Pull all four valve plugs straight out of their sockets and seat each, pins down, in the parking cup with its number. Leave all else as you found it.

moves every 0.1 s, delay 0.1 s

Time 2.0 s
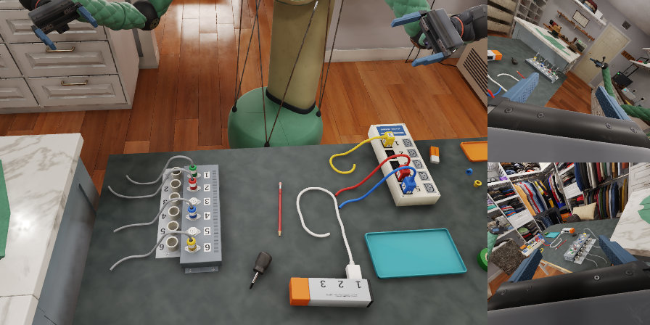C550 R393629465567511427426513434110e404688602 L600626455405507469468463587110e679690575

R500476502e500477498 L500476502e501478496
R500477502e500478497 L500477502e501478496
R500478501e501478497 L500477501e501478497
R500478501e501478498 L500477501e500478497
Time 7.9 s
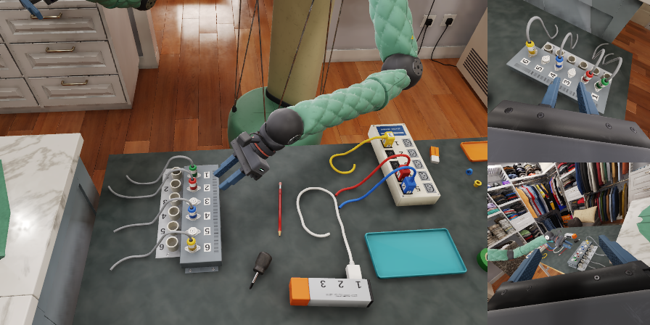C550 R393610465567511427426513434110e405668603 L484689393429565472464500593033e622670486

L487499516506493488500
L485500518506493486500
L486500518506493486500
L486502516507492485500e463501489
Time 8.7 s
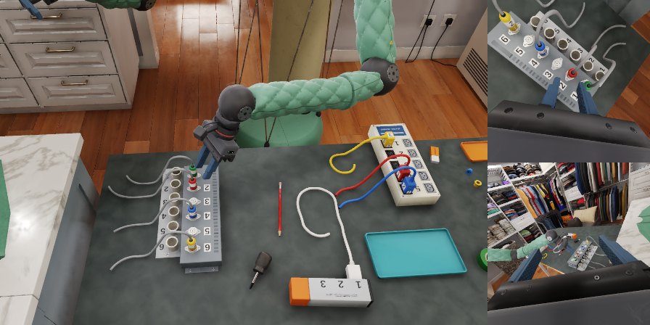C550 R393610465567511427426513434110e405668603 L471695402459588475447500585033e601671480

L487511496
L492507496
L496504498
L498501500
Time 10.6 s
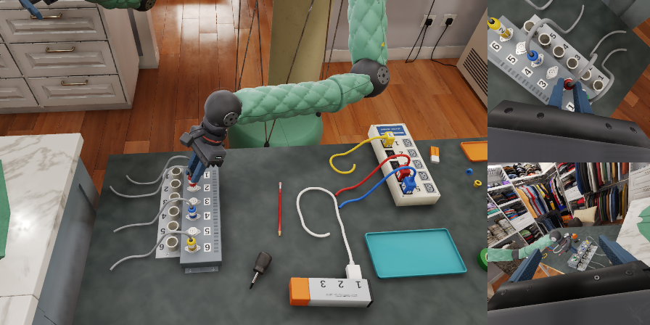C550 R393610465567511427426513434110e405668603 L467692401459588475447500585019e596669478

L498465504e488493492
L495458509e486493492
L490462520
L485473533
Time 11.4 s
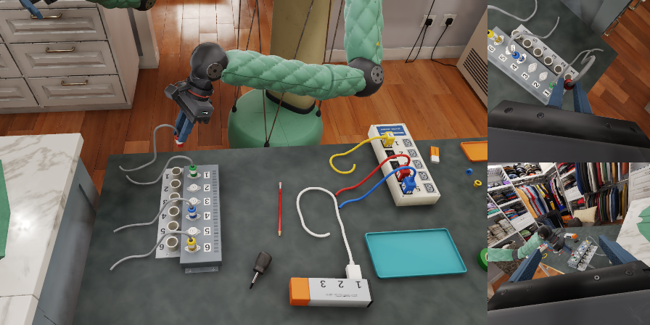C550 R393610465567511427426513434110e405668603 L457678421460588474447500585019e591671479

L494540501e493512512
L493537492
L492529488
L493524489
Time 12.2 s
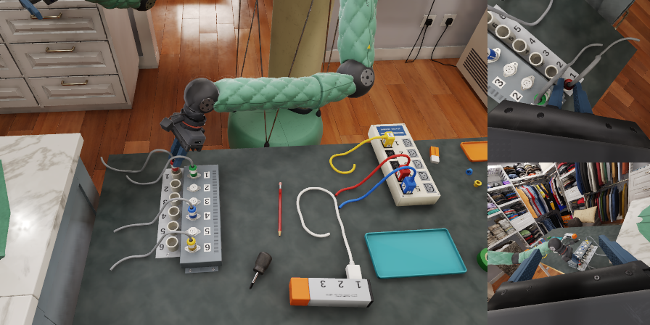C550 R393610465567511427426513434110e405668603 L453700417460588475447500585019e588675484

hold
hold
L500502500
L500506500
L501510501
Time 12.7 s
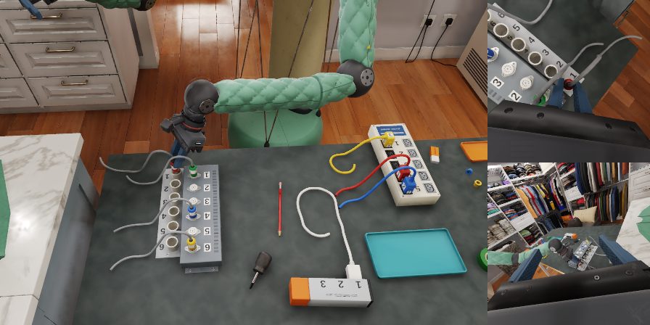C550 R393610465567511427426513434110e405668603 L452702416460588475447500585019e588675484

L501510501
L501508501
L500505501
hold
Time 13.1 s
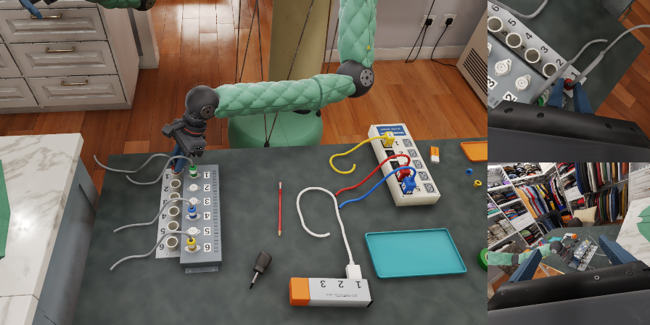C550 R393610465567511427426513434110e405668603 L453705417459588475447500585019e588676485

hold
hold
L501500500500500500510
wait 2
L500499501
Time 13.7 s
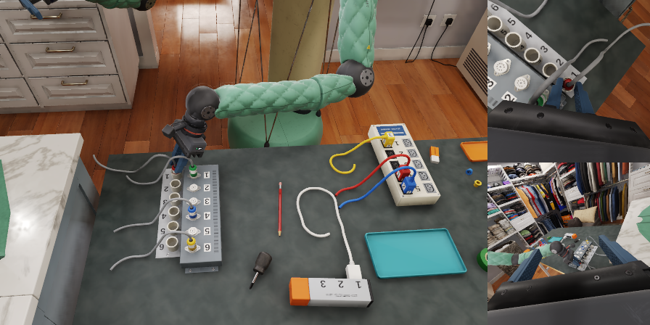C550 R393610465567511427426513434110e405668603 L453706416459588475447500585029e588676485

L504494503
L511488508
L520479512500500500513e513500502
L527472518e520500502
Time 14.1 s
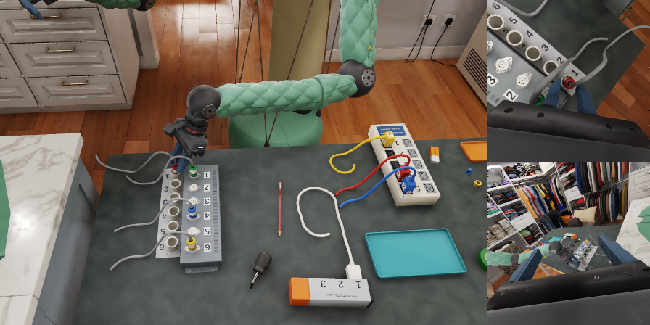C550 R393610465568511427426514434110e405668603 L455703418459588474447500585039e592676485

L532469518500501500500e526497499
L533471512500503500500e526493496
L528477502500507499500
L519488493501513499500
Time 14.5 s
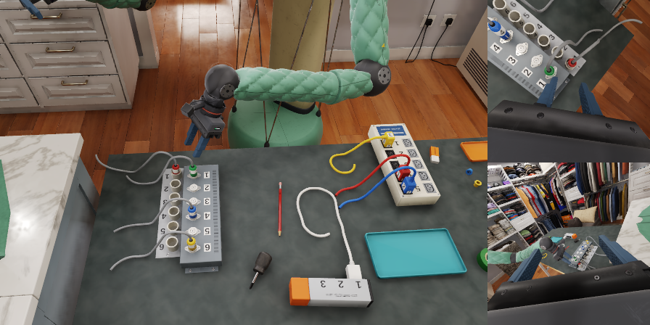C550 R393610465567511427426513434110e405668603 L468691424459588475450500586042e605674485

L510497485501517499500
L506502480501518499500
L499508481501516499500
L492513482500512500500
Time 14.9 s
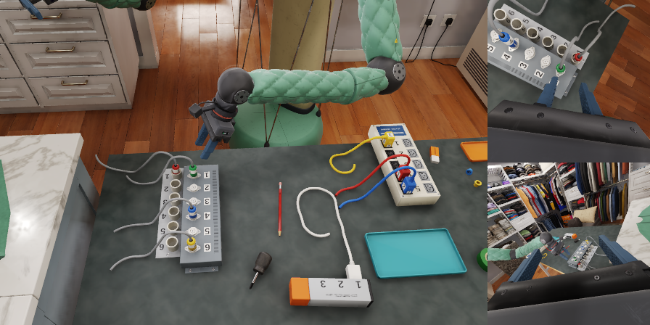C550 R393610465567511427426514434110e405668603 L472691417456589487471500596042e608667478

L488516488500507500500
L487514493
L489510497
L493506499
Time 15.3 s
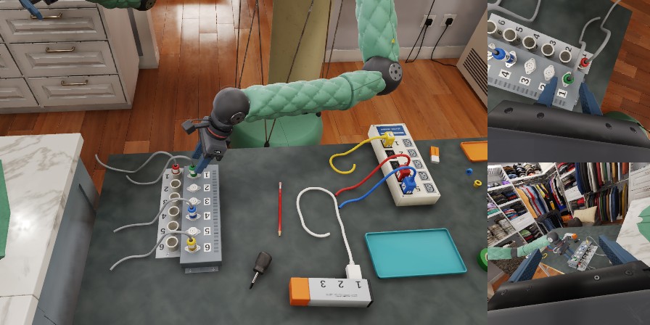C550 R393610465567511427426513434110e405668603 L467698412455589491480499598042e602667477

L495502501
L498500501
hold
hold
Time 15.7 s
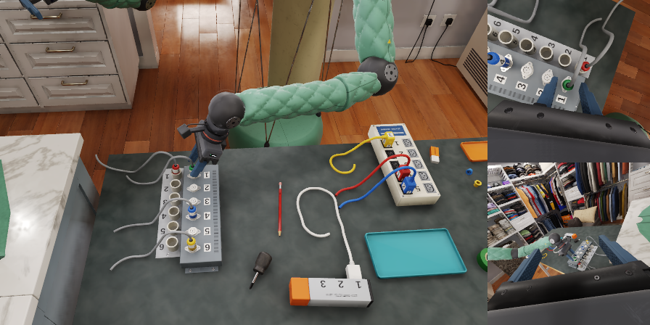C550 R393610465567511427426513434110e405668603 L466700412455589491479500598042e601668477

hold
L500498501500500500460
L500498501500500500460
L500498501500500500460
hold
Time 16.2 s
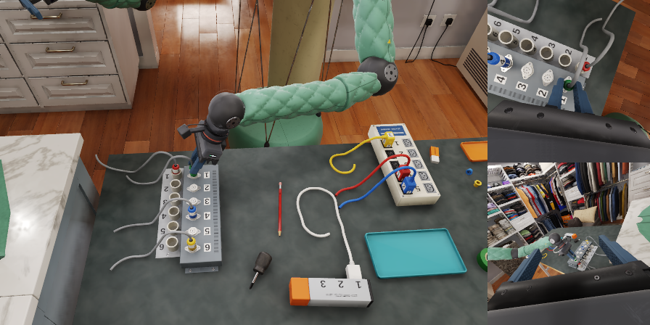C550 R393610465567511427426513434110e405668603 L466700412455589491479500598019e601668477

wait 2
L500497501
L501495501
L501492501
L501488501e492500499
L501483501499500500500
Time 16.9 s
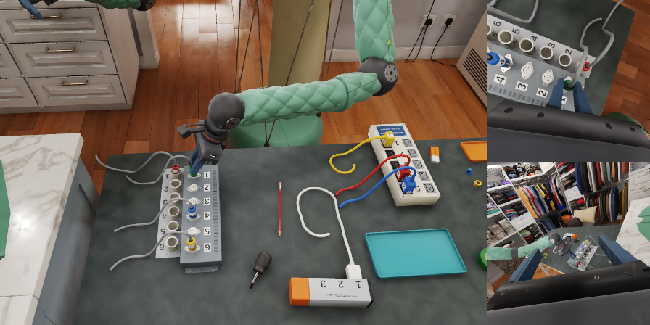C550 R393611465567511427426514434110e405668603 L466699412455589491480499598019e601668477

L500478501
L498472498
L495474494
L487478482
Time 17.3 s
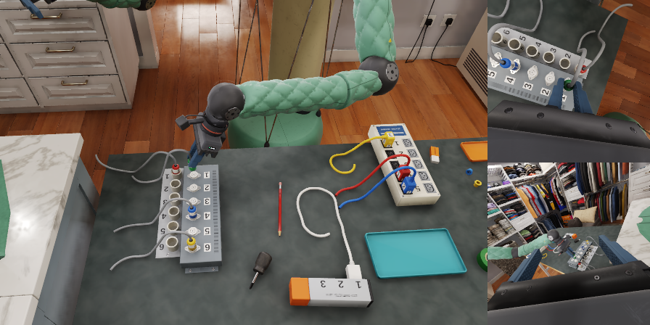C550 R393610465567511427426513434110e405668603 L465690410455589490480500598019e600665474

L478486469
L475499464e456490487
L478515469e459495494
L485526480e469500500
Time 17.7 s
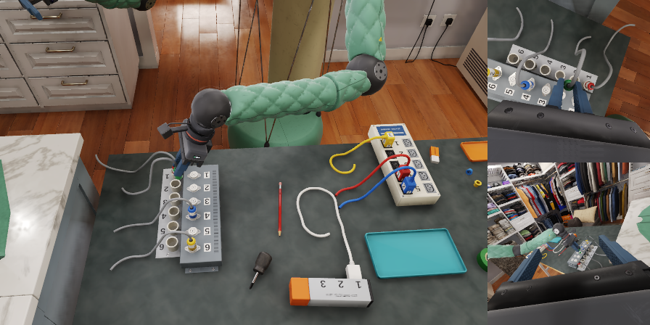C550 R393611465568511427426514434110e405668603 L456690397455589491480499598019e586661470

L493527491e480503503
L500523498e488505504
L501514501
L501507501
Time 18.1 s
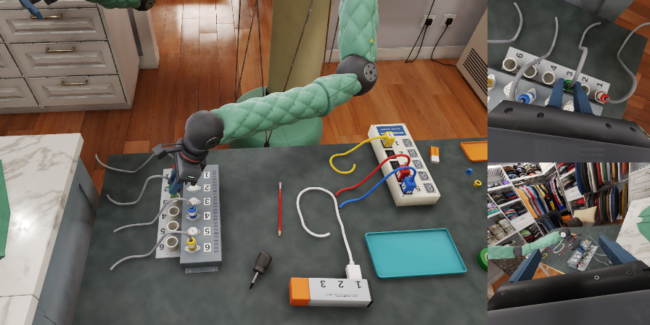C550 R393610465567511427426513434110e405668603 L454700394455589491480500598019e583663471

L500501501
hold
hold
hold
L500502501
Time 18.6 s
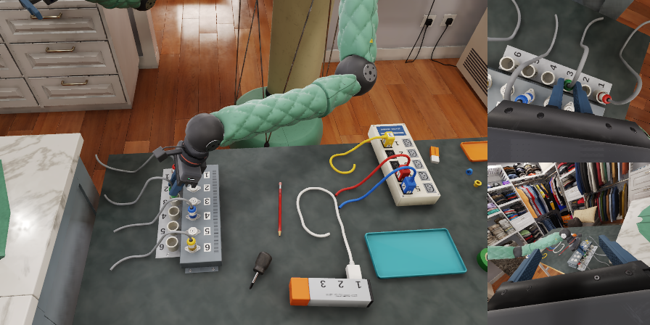C550 R393610465567511427426513434110e405668603 L454700394455589490480500598019e583663471

L500506501
L500509501
L501510501
L501508501
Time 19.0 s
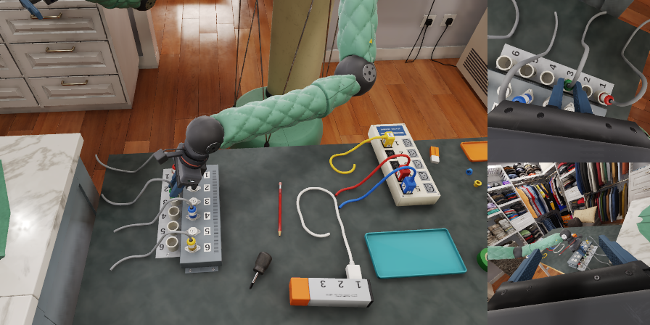C550 R393610465567511427426513434110e405668603 L454704394455589490480500598019e583664472

L500505501
L500501501
hold
hold
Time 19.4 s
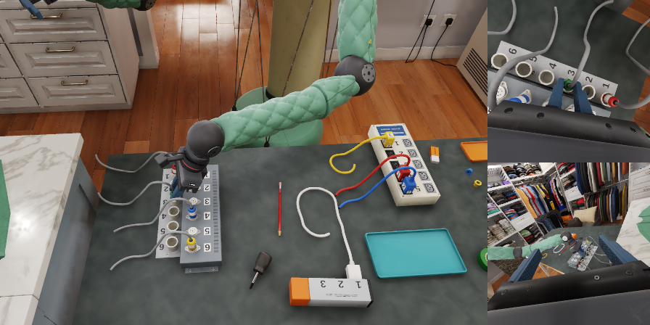C550 R393610465567511427426513434110e405668603 L454706394454589490479500598019e583664472

L500500501501500500510
hold
hold
hold
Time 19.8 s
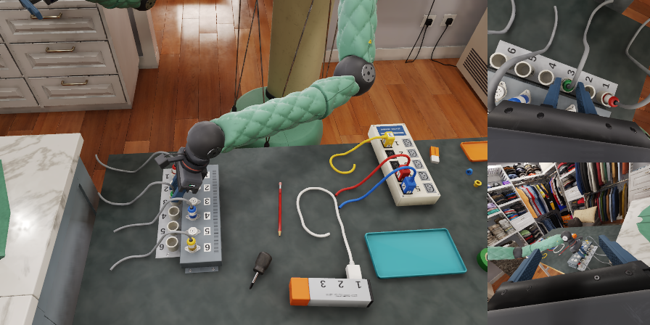C550 R393610465567511427426514434110e405668603 L454706394454589491480499598029e583664472

L505493502
L513485504
L524476502499500500513
L533469497e521494495
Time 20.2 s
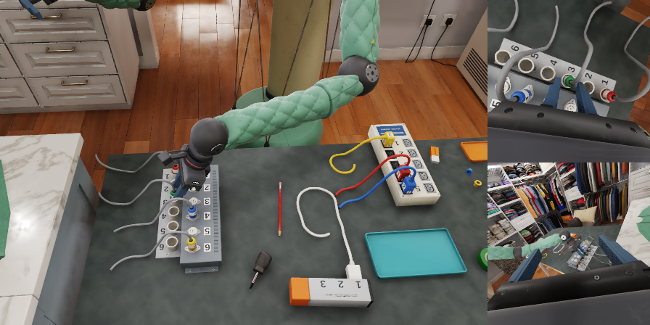C550 R393610465568511427426513434110e405668603 L459701395455589490479500598042e588663472

L538469487500500501500e522492494
L537474476500500503500e517490492
L527487468500500503500
L509504468499500503500
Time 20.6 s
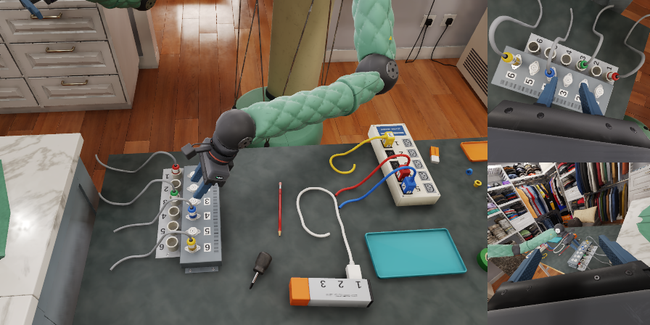C550 R393610465567511427426513434110e405668603 L473692385452587490479500598042e598660469

L493515476
R499499502 L486516487
L487511496
L491506500
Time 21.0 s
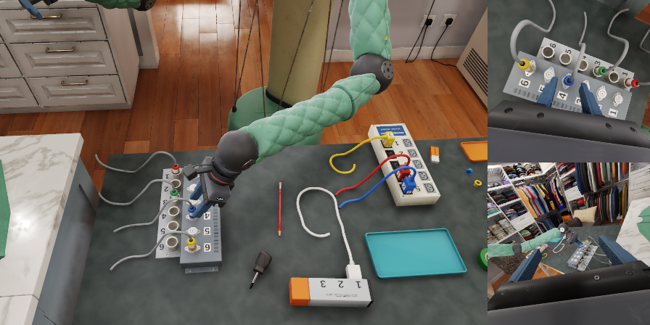C550 R393611465568511427426514434110e405668603 L469699378451586490479500598042e592659468

R501497502 L496502501
hold
hold
hold
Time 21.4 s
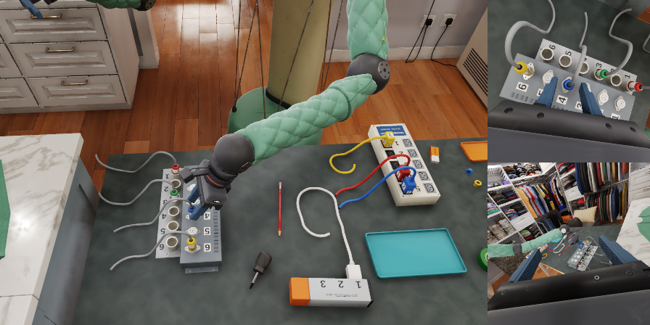C550 R393610465567511427426513434110e405668603 L468700378451586489479500598042e591659468

hold
L499498502
hold
L499498501
R500499502
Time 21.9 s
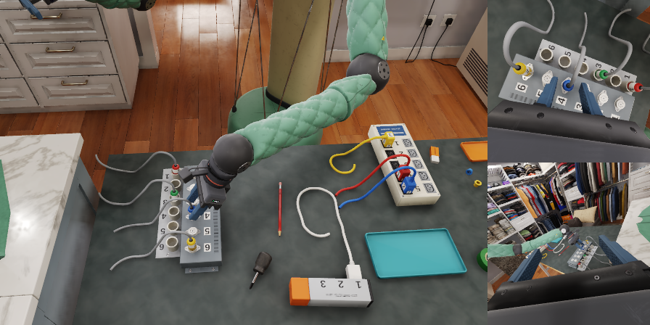C550 R393610465567511427426513434110e405668603 L468700378451586489479500598042e590659468

hold
L500498502
L500498502500500500460
L500498501500500500460
L500498501500500500460
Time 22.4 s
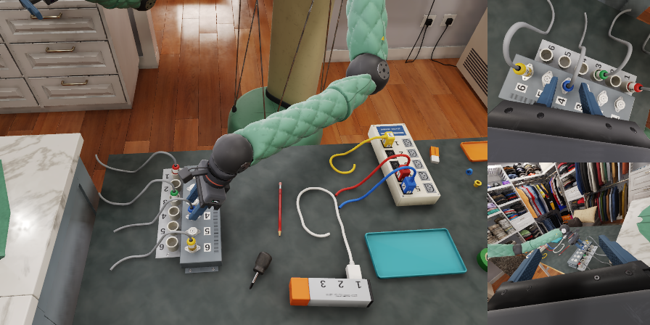C550 R393610465567511427426513434110e405668603 L468700378451586490479500598032e590659468

L500498501500500500479
hold
L501495501
L501493502
L501490502
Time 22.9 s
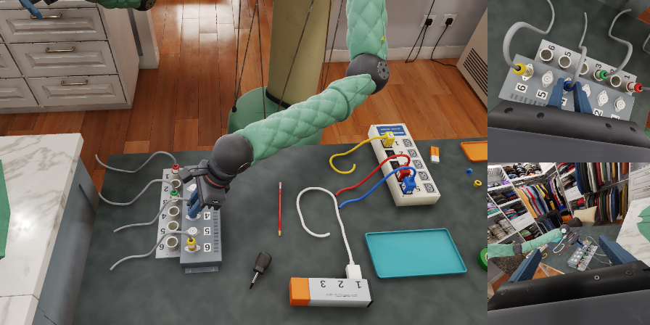C550 R393610465567511427426514434110e405668603 L468700378451586490480500598019e590659468

L501486502
L500480502
L498476502
L489477505e482497497
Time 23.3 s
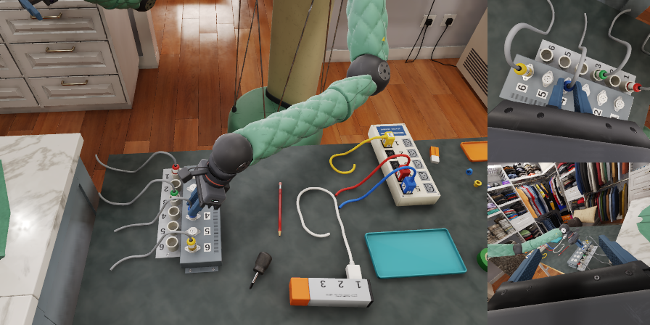C550 R393610465567511427426514434110e405668603 L468696378451587490479500598019e591658467

L479490509e473500500
L469501511e467502501
L467507511e466501502
L478515509
